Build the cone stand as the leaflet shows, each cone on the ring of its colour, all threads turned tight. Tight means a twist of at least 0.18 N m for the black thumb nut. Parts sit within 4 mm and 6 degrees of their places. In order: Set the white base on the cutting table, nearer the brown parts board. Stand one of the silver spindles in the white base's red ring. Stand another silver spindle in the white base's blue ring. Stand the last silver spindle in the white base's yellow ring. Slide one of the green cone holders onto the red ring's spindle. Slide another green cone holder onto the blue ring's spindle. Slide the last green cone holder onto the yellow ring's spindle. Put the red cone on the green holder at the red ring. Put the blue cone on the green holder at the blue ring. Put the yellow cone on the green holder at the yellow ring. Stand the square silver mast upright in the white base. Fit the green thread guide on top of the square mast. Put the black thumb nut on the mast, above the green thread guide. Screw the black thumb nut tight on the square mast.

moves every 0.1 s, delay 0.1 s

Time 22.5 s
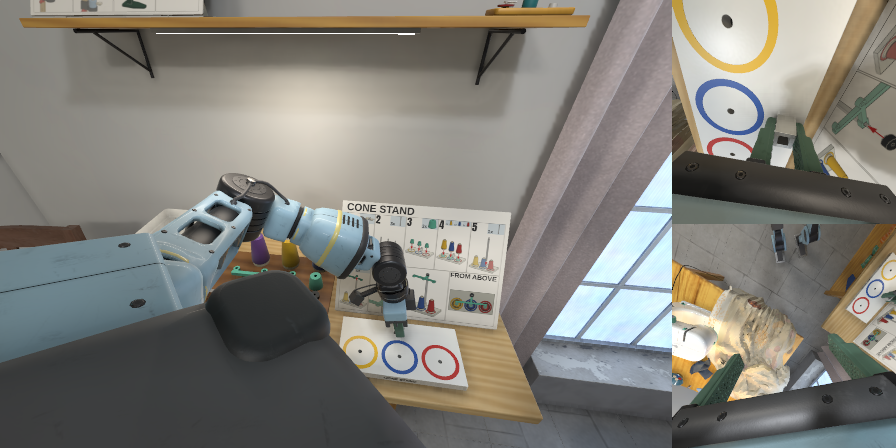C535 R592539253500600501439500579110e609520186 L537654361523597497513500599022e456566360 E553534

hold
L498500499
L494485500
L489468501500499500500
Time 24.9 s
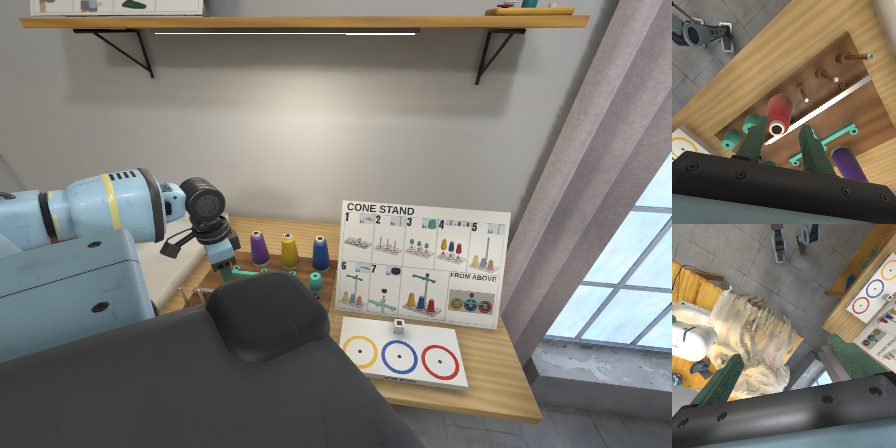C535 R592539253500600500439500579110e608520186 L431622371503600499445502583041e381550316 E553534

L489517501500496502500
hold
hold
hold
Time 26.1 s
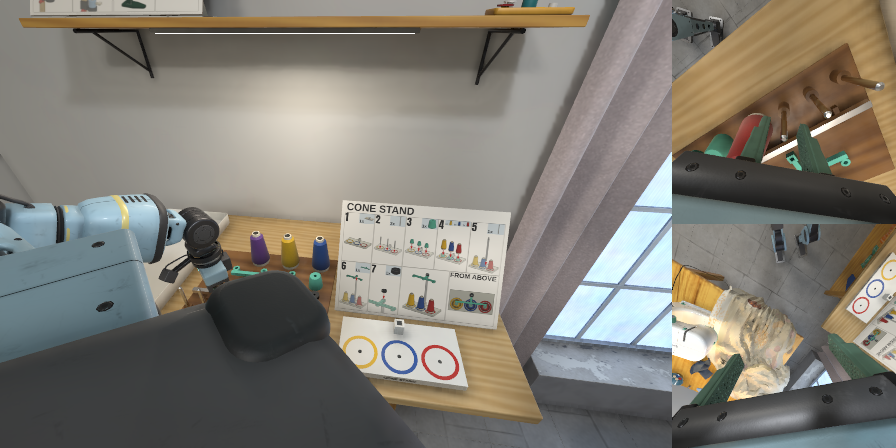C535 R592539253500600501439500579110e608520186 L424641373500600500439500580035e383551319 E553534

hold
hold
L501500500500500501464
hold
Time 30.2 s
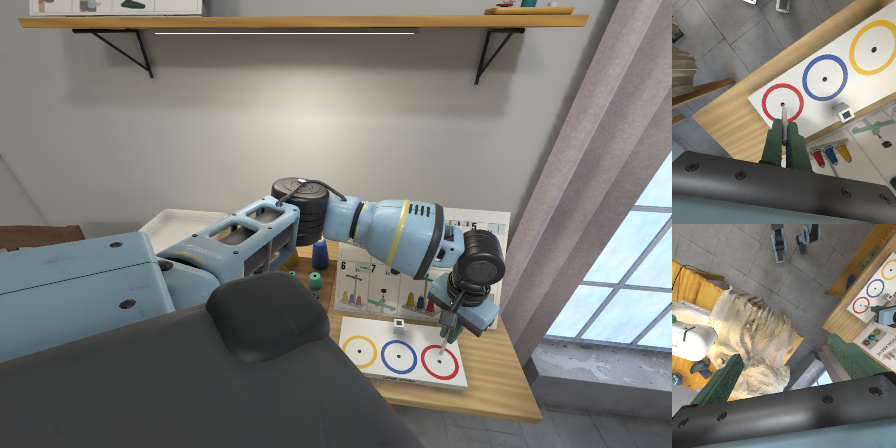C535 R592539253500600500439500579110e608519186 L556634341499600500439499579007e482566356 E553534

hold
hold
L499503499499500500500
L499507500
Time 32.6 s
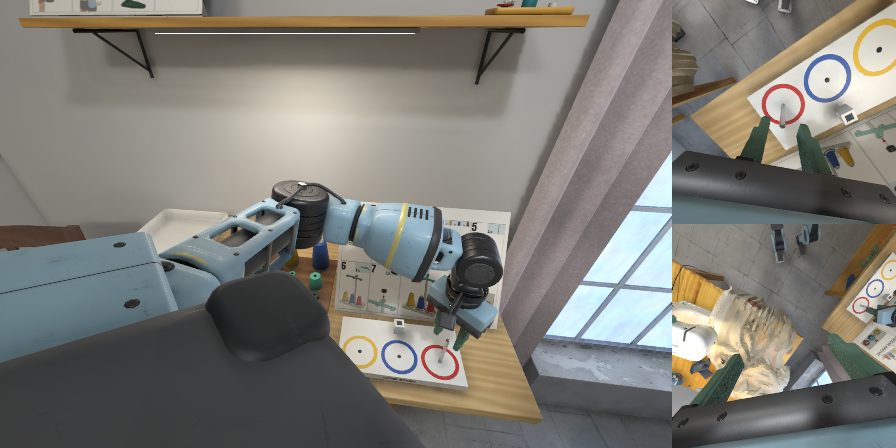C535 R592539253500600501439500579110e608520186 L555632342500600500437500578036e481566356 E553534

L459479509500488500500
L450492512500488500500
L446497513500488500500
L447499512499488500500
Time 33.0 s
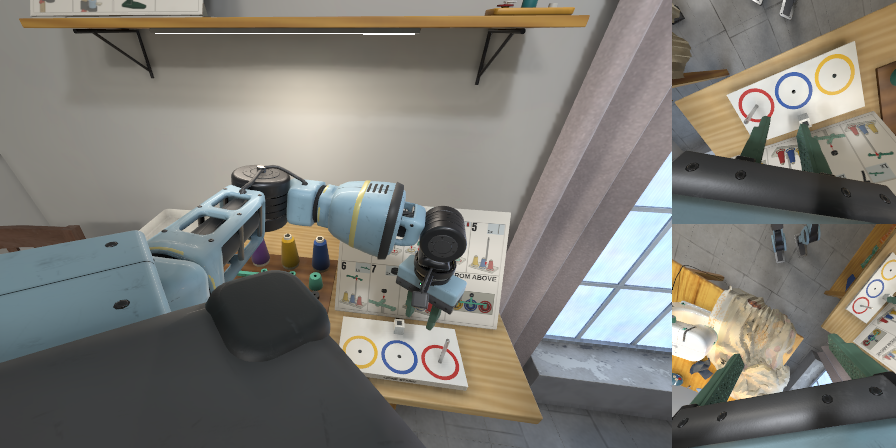C535 R592539253500600501439499579110e608520186 L537623346500600500425500566036e465561360 E553534

L447499512499487501500
L447499512500487501500
L447499512500488501500
L446499513500488500500
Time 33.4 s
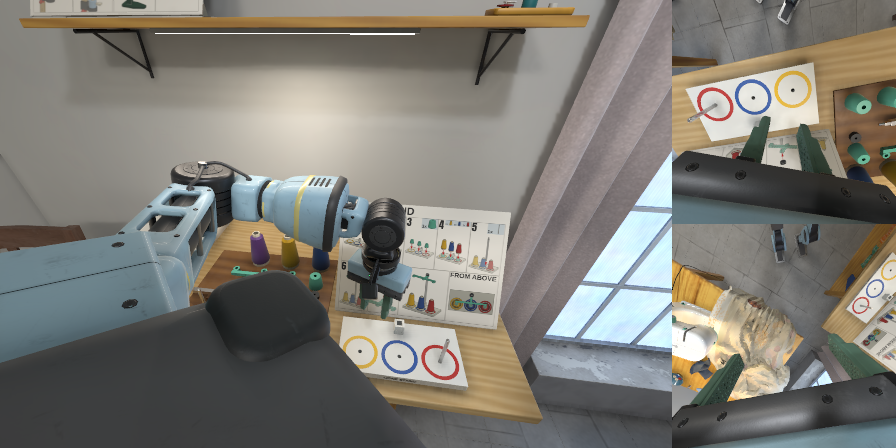C535 R592539253500600501439499579110e608520186 L514623351500600500414500550036e442559360 E553534

L447499513500488500500
L447499512500487501500
L448499512500487501500
L447499513500488500500
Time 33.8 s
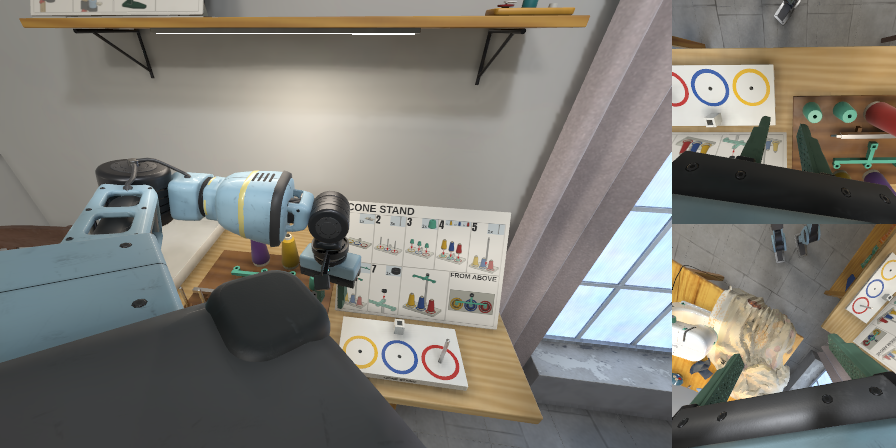C535 R592539253500600501439499579110e608520186 L492622356500600500406500534036e419555353 E553534

L446499513500488500500
L446499512500488500500e459491467
L447499512500487501500
L447499513500487500500
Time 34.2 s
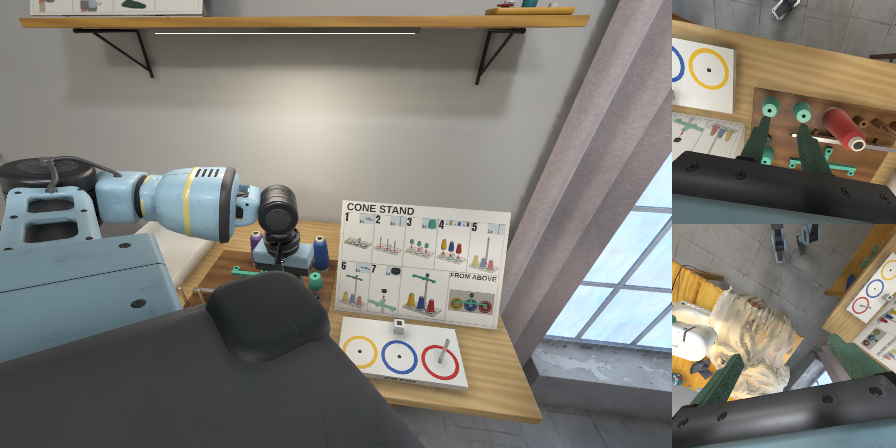C535 R592539253500600500439499579110e608519186 L468622361500600499401500516036e399549340 E553534

L447499513500488500500
L446499512500488501500e475492467
L448499512500488501500e479495470
L448499513500488500500e482495471
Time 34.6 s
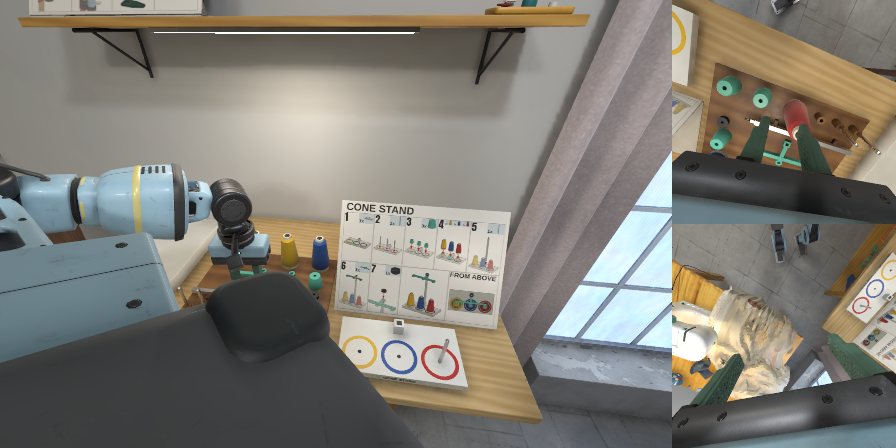C535 R592539253500600501439499579110e608519186 L445621367500600500400500497036e387545325 E553534

L447499512500488500500e486495474
L447500512501487501500e488496476
L449502512501487500500e491497481
L457510510500489500500e495500488
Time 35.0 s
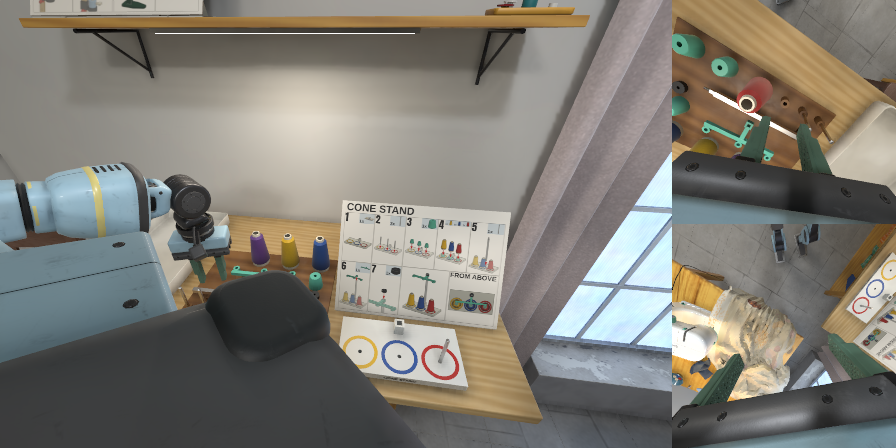C535 R592539253500600501439499579110e608520186 L423621372500600500402500478036e380544314 E553534

L472520507500491500500e499503497
L486521504500494501500e501504503
hold
hold
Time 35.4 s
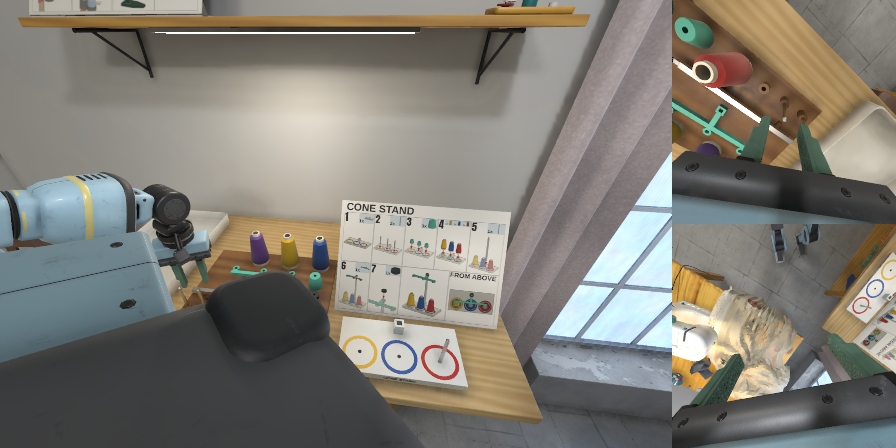C535 R592539253500600501439500579110e608520186 L412628374500600500406500467036e379545311 E553534

hold
hold
hold
L500510501
L499520502
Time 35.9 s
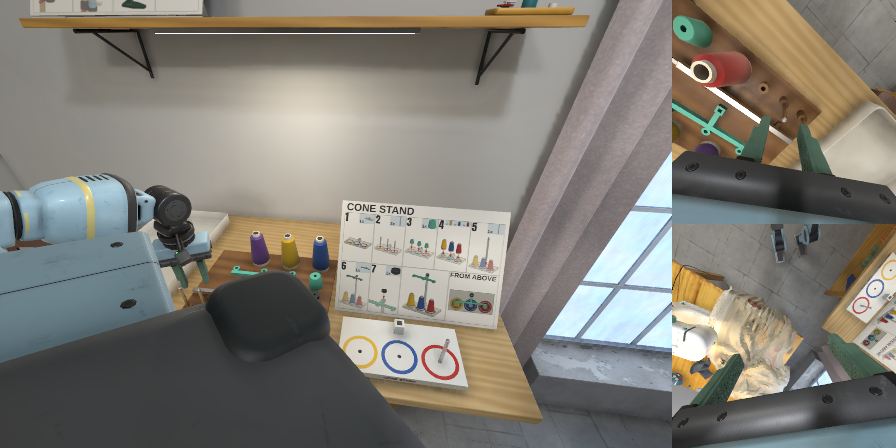C535 R592539253500600501439500579110e608520186 L412628375500600500405500467036e379545311 E553534

L499524502500499500500
L499524501
L500523500
L500519499e502507505
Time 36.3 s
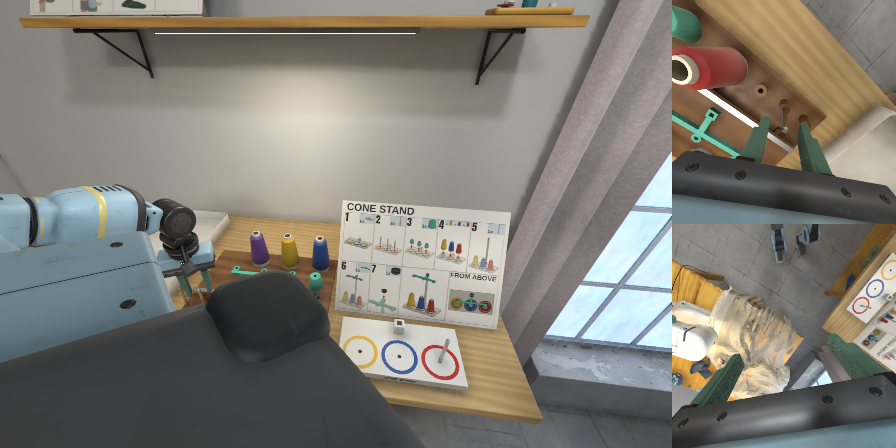C535 R592539253500600501439500579110e608520186 L412637375500600500406500467036e381546315 E553534

L500511500
hold
hold
hold
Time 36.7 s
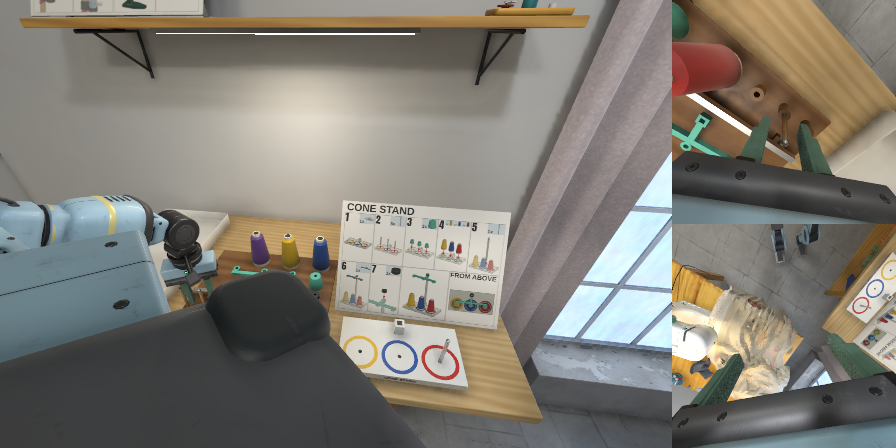C535 R592539253500600501439500579110e608520186 L412643375500600500406500467036e382548317 E553534

L500500499500500500464
hold
L500500500
hold
hold
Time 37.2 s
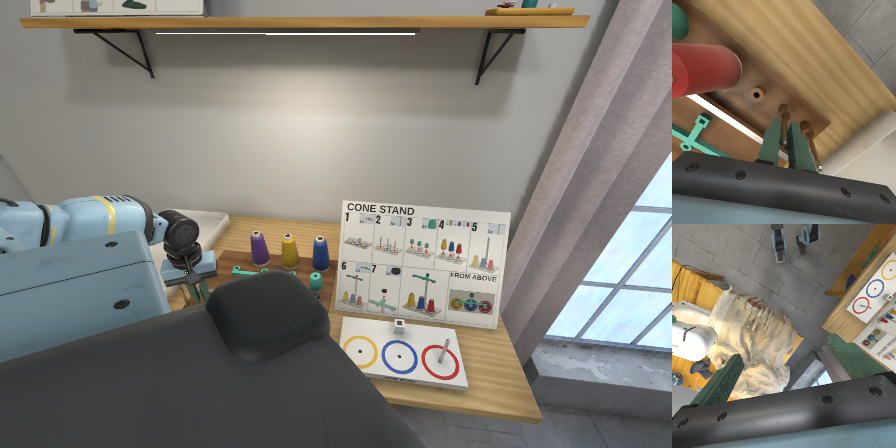C535 R592539253500600501439500579110e608520186 L412643375500600500406500467007e382548317 E553534

hold
L500497500
L500483500
L500467500500501500500
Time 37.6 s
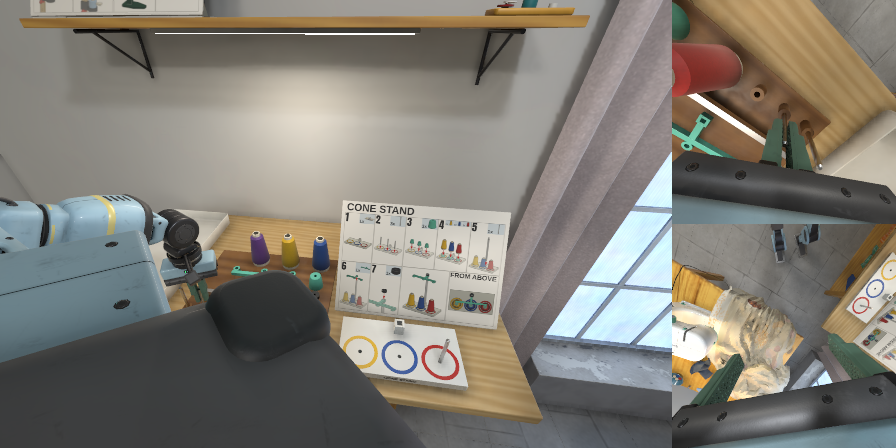C535 R592539253500600500439500579110e608520186 L412642375500600500406500467007e381548317 E553534

L500455500500505500500
L500449500500510500500e494491484
L503447499500512500500e495492485
L508449498500513500500e497492490
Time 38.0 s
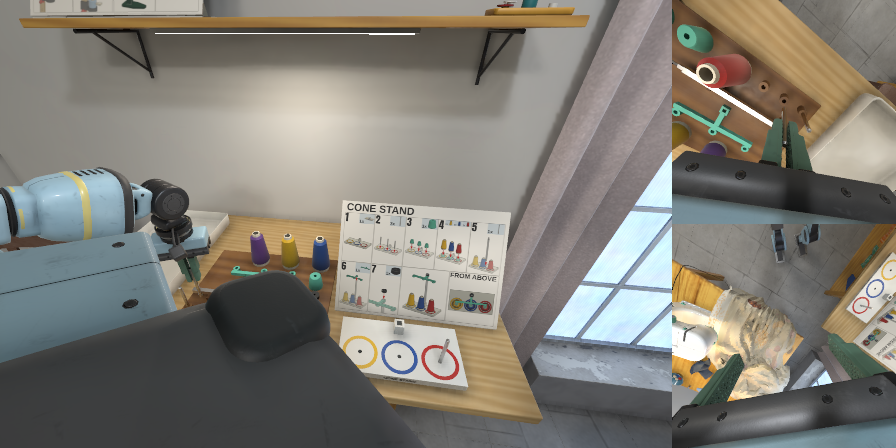C535 R592539253500600500439500579110e608519186 L412622375500600500403500476007e379544311 E553534

L521457495500513500500e500493498
L534469492499512500500e503496507
L545486489499512500500e506500514
L550500488500512500500e508502519
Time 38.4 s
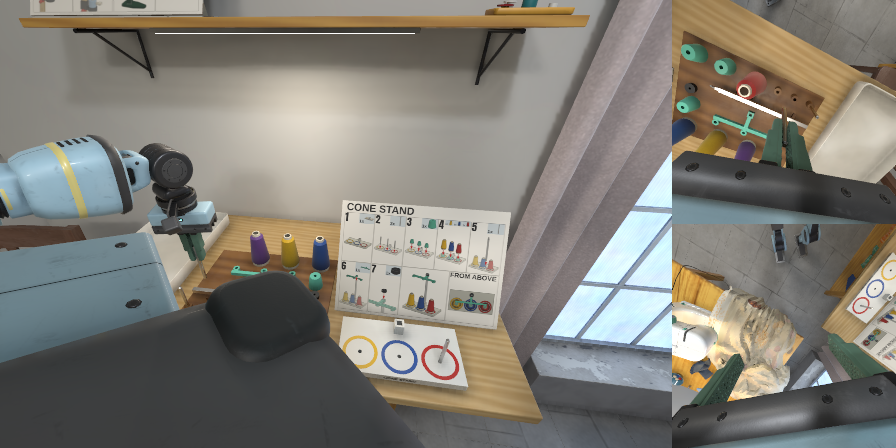C535 R592539253500600501439500579110e608519186 L422605372500600500400500494007e379541309 E553534

L551509487500513500500e511504524
L551511487500513499500e513505527
L552512486500512499500e518507531
L551511487500512499500e520508532
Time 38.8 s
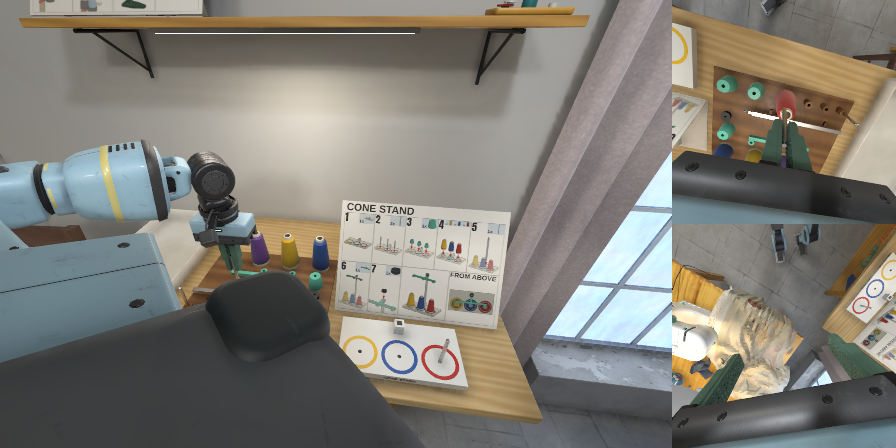C535 R592539253500600501439500579110e608520186 L445609367500600501401500513007e383543319 E553534

L551511487500512500500e525509535
L551510487500512500500e527510535
L551512487500512500500
L551511487500512499500
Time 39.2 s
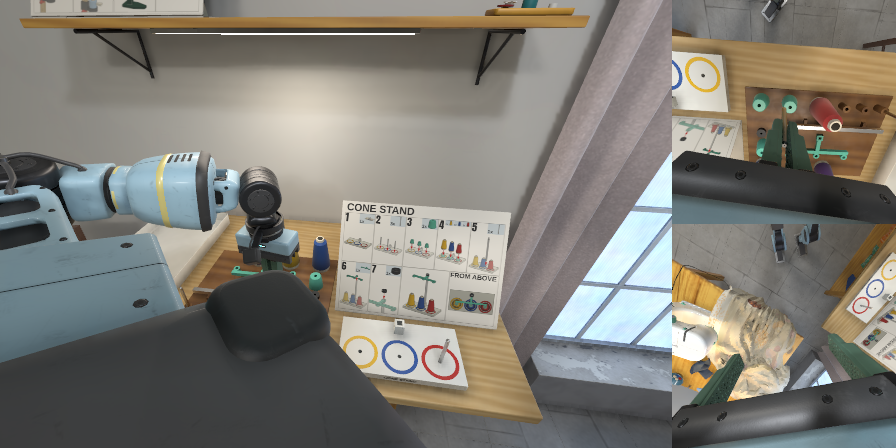C535 R592539253500600500439500579110e608520186 L467614361500600501405499531007e394546334 E553534

L552511487500513499500
L551510487500513500500
L551511487500512500500
L551511487500512500500
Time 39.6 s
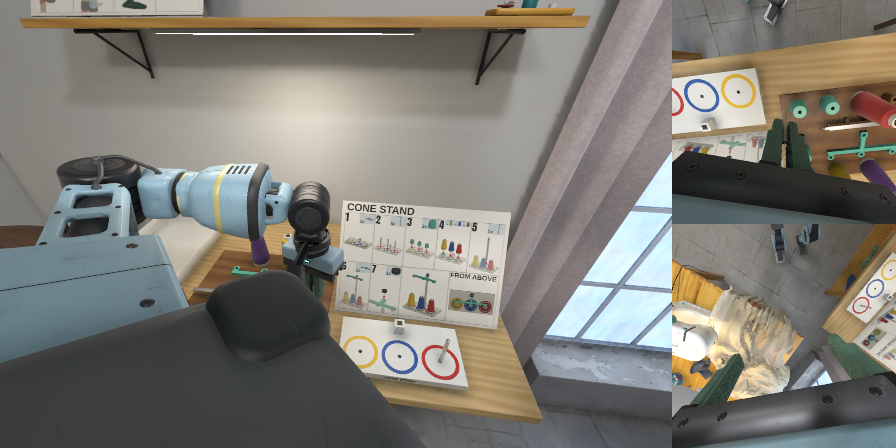C535 R592539253500600501439500579110e608520186 L489618356500600501412499548007e411552348 E553534

L552511487500512500500
L551511487500512500500
L551511486500513499500e552514513
L550511487500512499500e551511509
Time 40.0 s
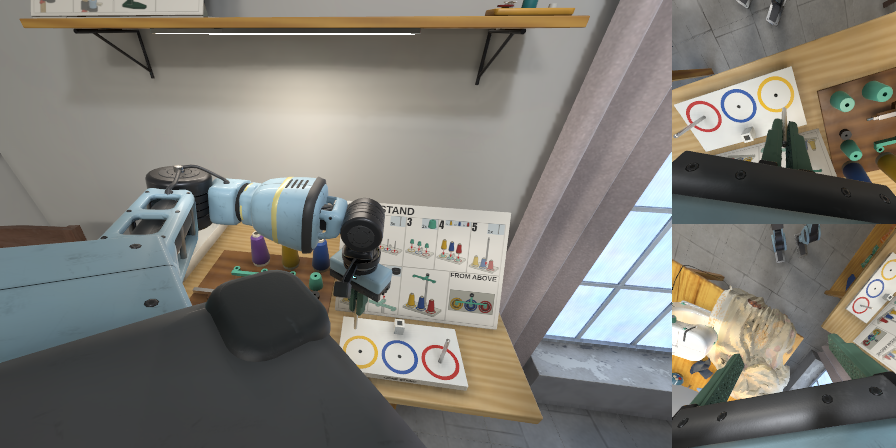C535 R592539253500600500439500579110e608520186 L511623350499600500422499563007e433560358 E553534

L550513488500512500500e552511506
L546516488500512500500
L533523491500511499500
L517525496500508499500
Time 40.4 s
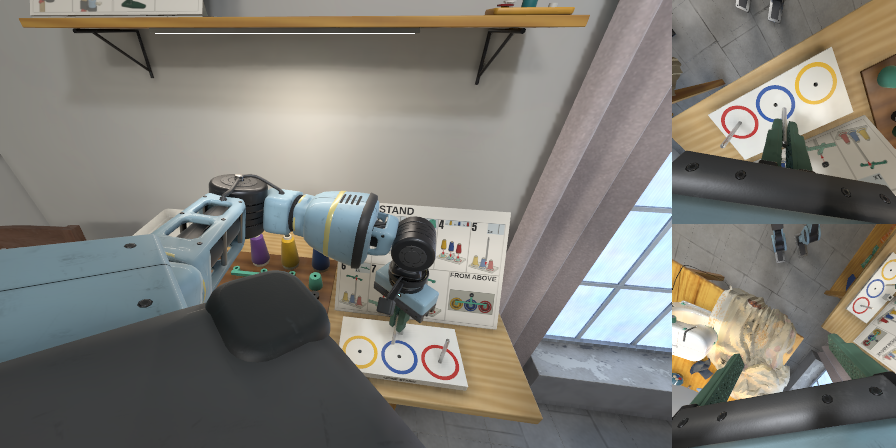C535 R592539253500600500439500579110e608520186 L531630345499600500435500576007e455565360 E553534

L506518498
L501506500
hold
L499500500500501500500
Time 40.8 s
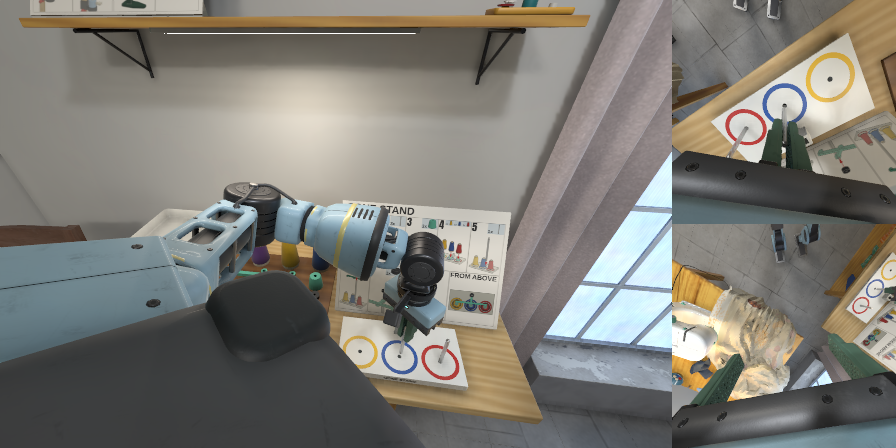C535 R592539253500600501439500579110e608519186 L534636345500600500439500579007e460569359 E553534

hold
hold
L500503500
L499506500
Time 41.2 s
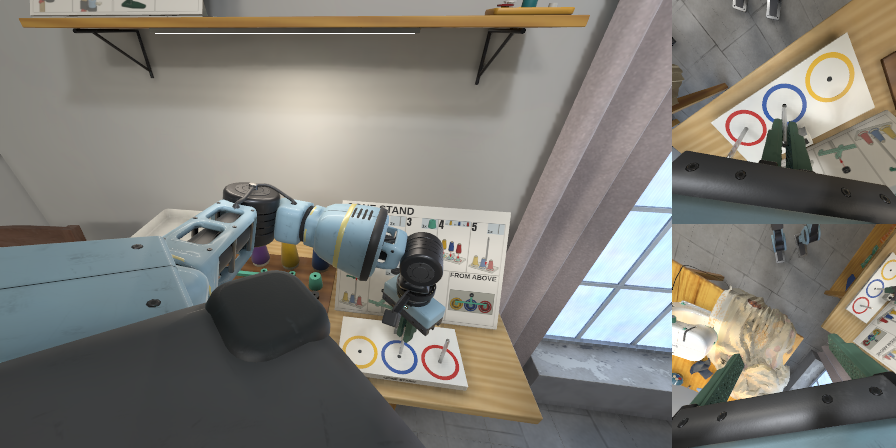C535 R592539253500600501439500579110e608519186 L534636344500600500440500580007e460569359 E553534

L499510500
L500511501
L501511500
L500511500
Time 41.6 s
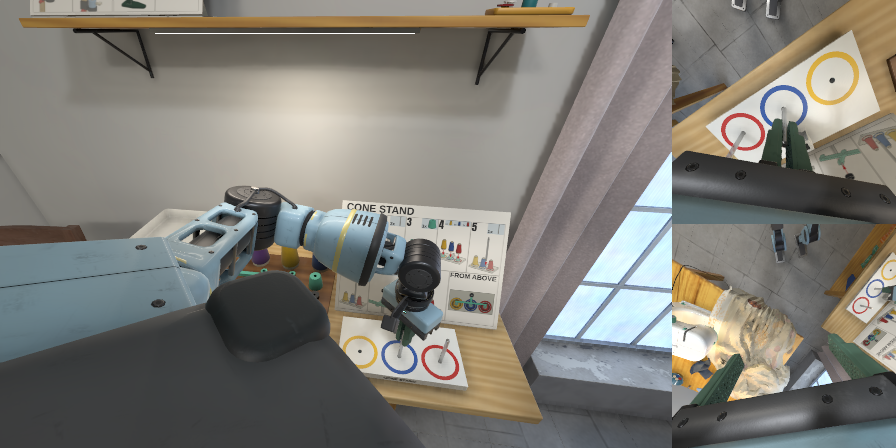C535 R592539253500600501439500579110e608520186 L534640345500600500440500580007e460570359 E553534

L500509500
L500507500
hold
hold
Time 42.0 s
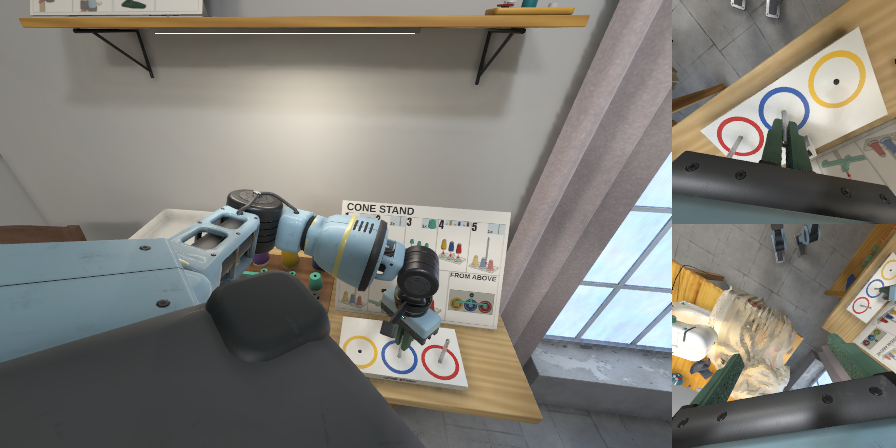C535 R592539253500600501439500579110e608520186 L534643345500600500440500580007e460572359 E553534

hold
L500501500500500500529
hold
L500501500
hold
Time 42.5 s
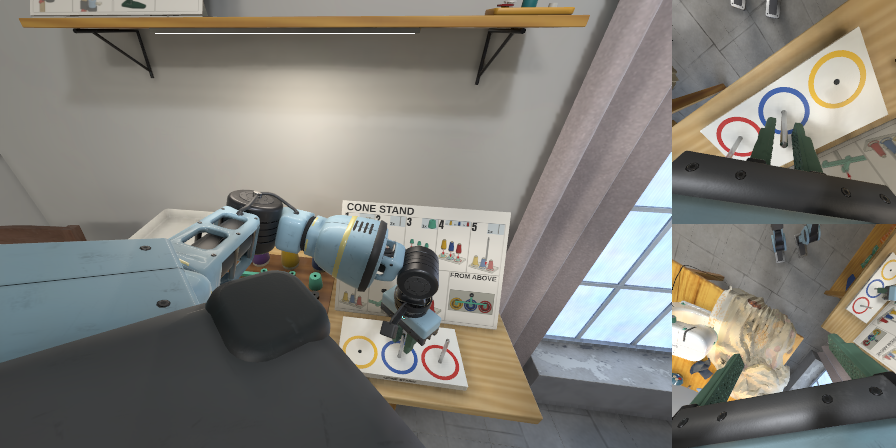C535 R592539253500600500439500579110e608520186 L534644345500600500440500580029e460572359 E553534

hold
hold
L500490500
L500474500
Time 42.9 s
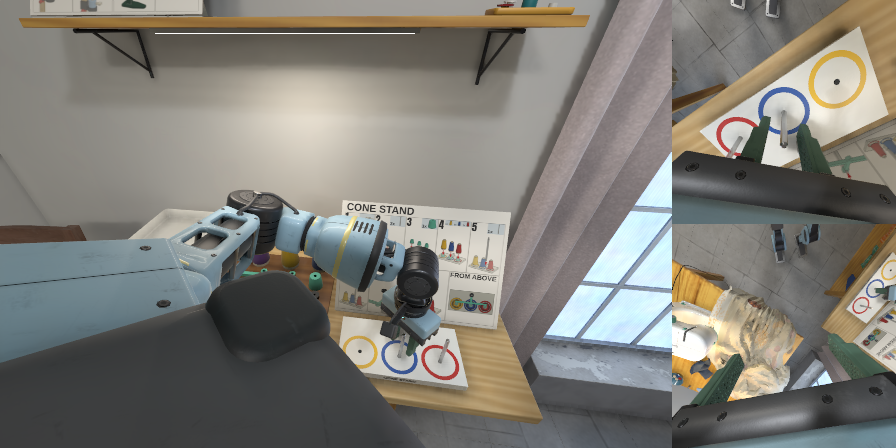C535 R592539253500600501439500579110e608519186 L534644345500600500440500580036e460572359 E553534

L498459501500496500500e495480505
L492450502500491501500
L479455505500487501500
L463467509500485500500
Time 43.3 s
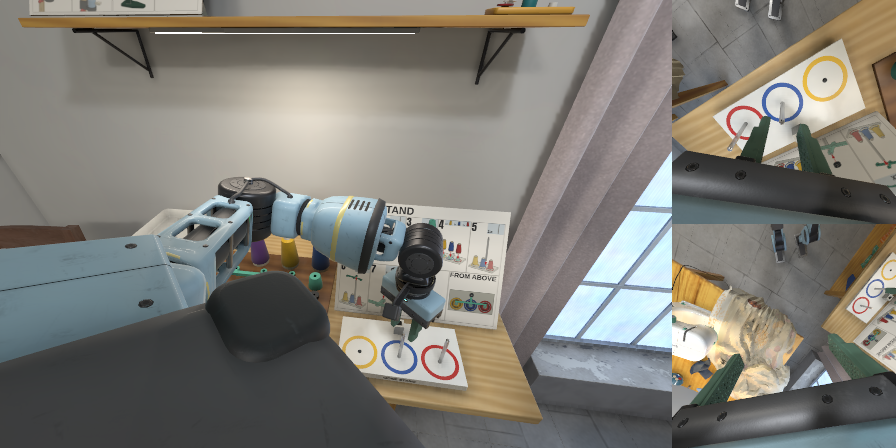C535 R592539253500600500439500579110e608519186 L532628345500600500435500576036e458565360 E553534

L452483512500484500500
L447493513500484500500
L446499513500484500500
L446501513500485500500
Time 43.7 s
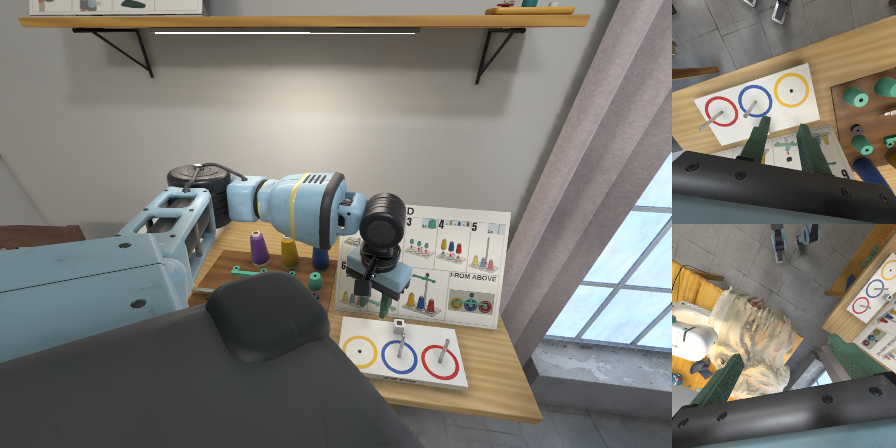C535 R592539253500600501439500579110e608519186 L513619349500600501419500559036e438559359 E553534

L445501513500485501500
L446501513499485501500
L445501513499484500500
L445501513500484500500
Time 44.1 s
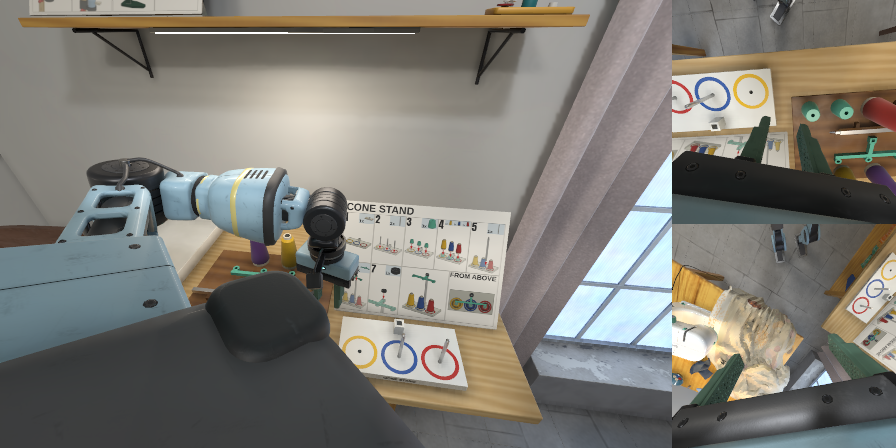C535 R592539253500600501439499579110e608519186 L490619355500600500408500539036e414554351 E553534

L446501513500484500500
L446501513500485500500e464486466
L446501513500485500500e466489464
L446501513500485500500
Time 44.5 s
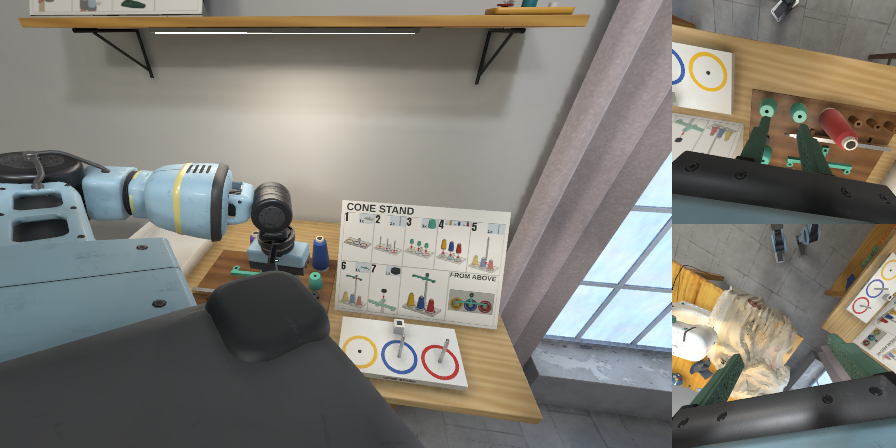C535 R592539253500600501439500579110e608520186 L466620360500600500401500516036e396546336 E553534

L445501514500484501500
L446500514500484501500
L445501513500484501500e483492471
L446501513500485500500e485495472
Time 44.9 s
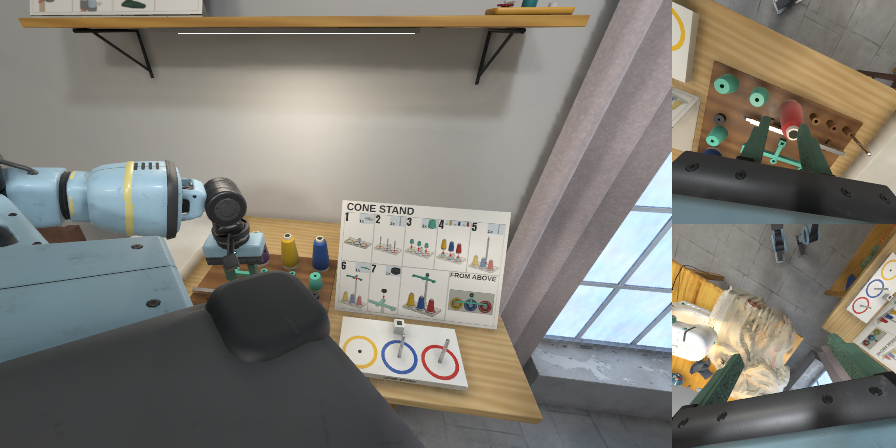C535 R592539253500600501439499579110e608519186 L443620366500600500400500493036e385541322 E553534

L446501513500485500500e488496476
L446501513500485500500e491497480
L447501514500485500500e493498484
L446504513500484501500e495500488
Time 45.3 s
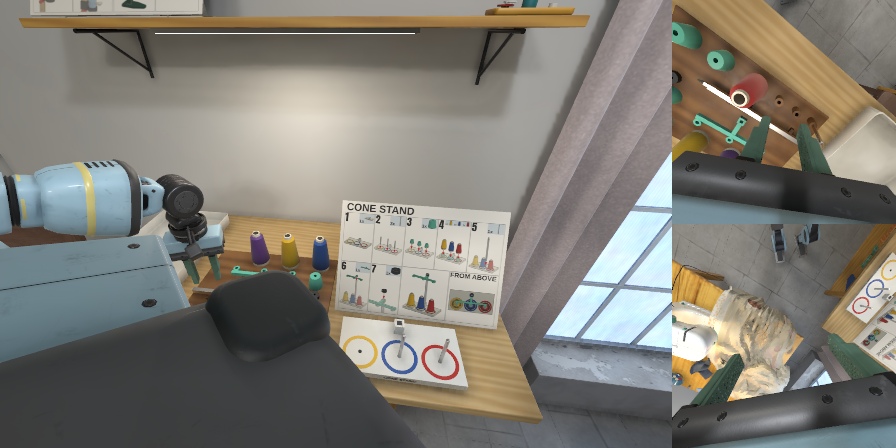C535 R592539253500600501439499579110e608519186 L420620371501600500405501470036e380539311 E553534

L455510511500485501500
L471521507500488500500
L486521503500492500500
L496511501
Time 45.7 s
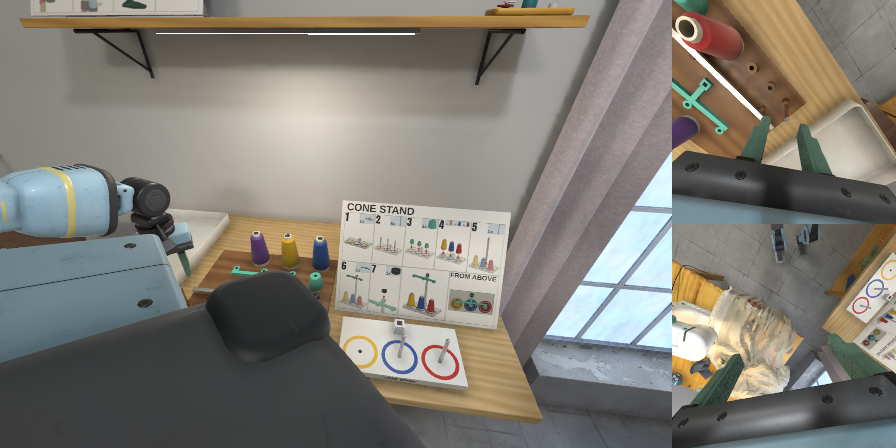C535 R592539253500600501439499579110e608520186 L401625376501600500413500451036e379541309 E553534

hold
L501500500
hold
L500508501
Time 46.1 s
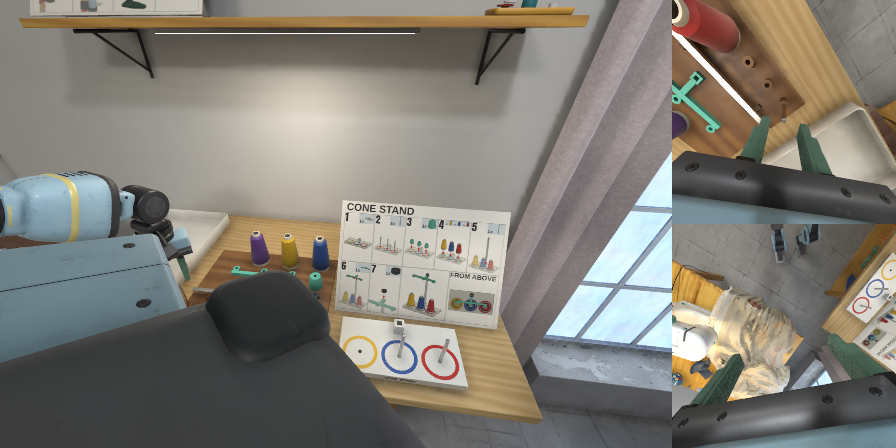C535 R592539253500600501439500579110e608520186 L400628376500600500415500448036e379541310 E553534

L499522502501500501500
L498531502e503511510
L499533501e504513511
L500525500
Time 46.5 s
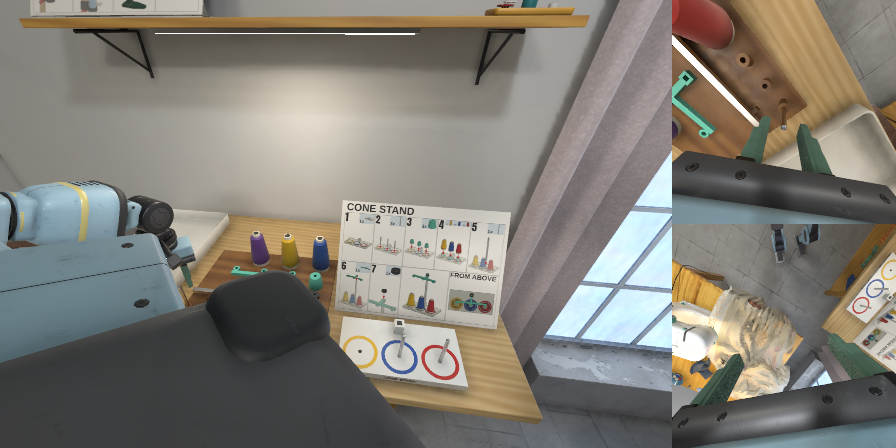C535 R592539253500600501439500579110e608520186 L399636377500600500415500448036e380544313 E553534

L500511500
hold
hold
hold
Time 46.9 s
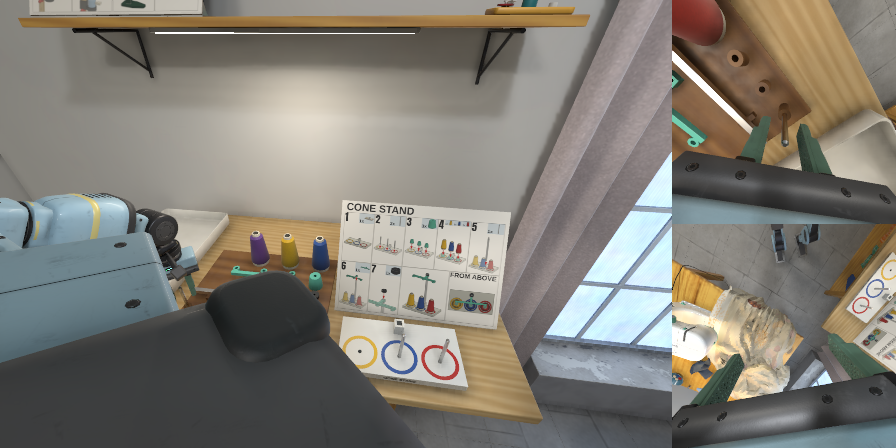C535 R592539253500600501439500579110e608519186 L399642377500600501415500448036e381546315 E553534

L500501500500500500464
hold
L500500500
hold
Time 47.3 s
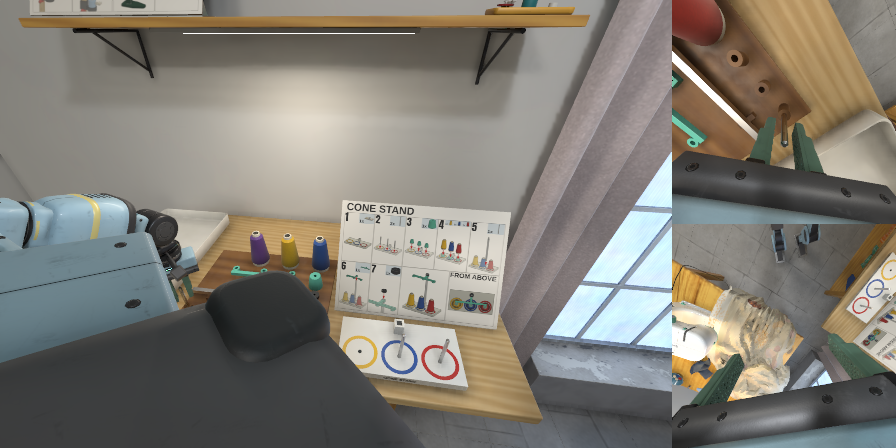C535 R592539253500600501439500579110e608519186 L399643377499600501415500448016e381546315 E553534

hold
hold
L500490500
L500473500500501500500
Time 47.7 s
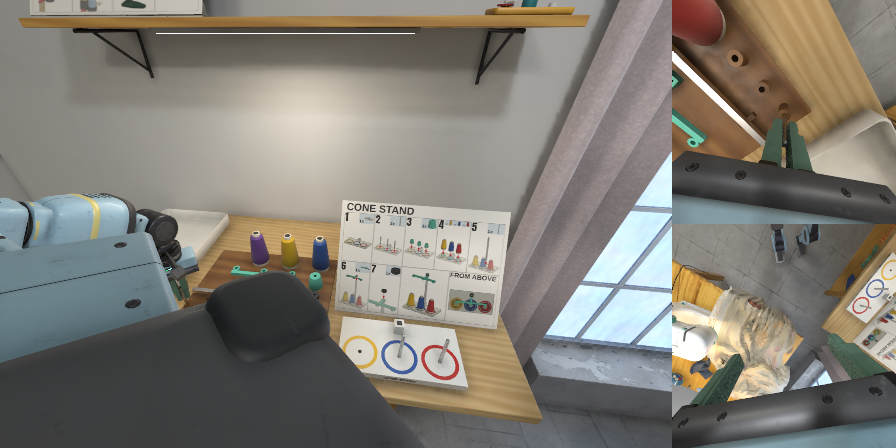C535 R592539253500600501439500579110e608519186 L399643377499600501415500448007e381546315 E553534

L500458499500504500500
L500449500500510500500e494487483
L502445500499514500500e495488484
L506445499499516500500e497488487
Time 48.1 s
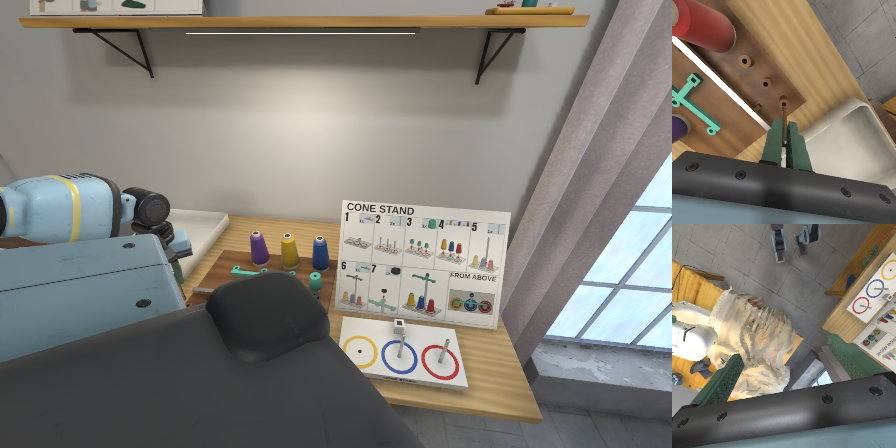C535 R592539253500600501439500579110e608519186 L399626377499600501411500454007e378541309 E553534

L517452496500516500500
L532463491500516500500
L545478488499515500500
L552494487499515500500
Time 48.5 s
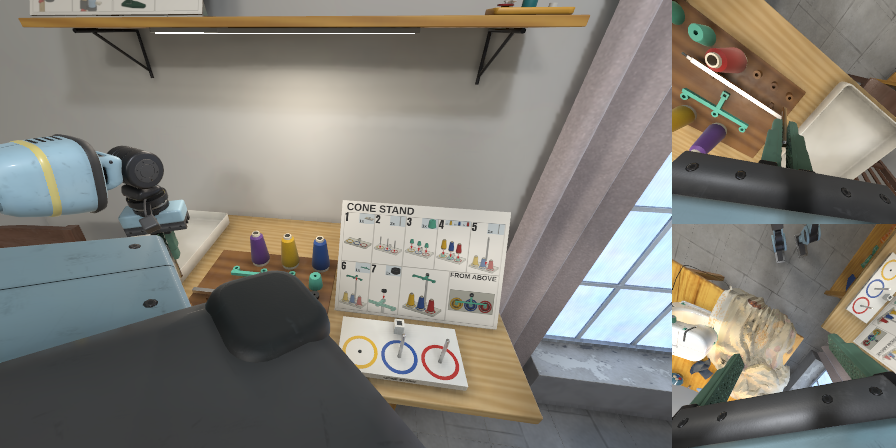C535 R592539253500600500439500579110e608519186 L407606375500600501403500476007e378536305 E553534

L554505486500516499500e505505516
L554508486500516499500e507507520
L555508486500515499500e510507525
L555508485500515500500e513508529
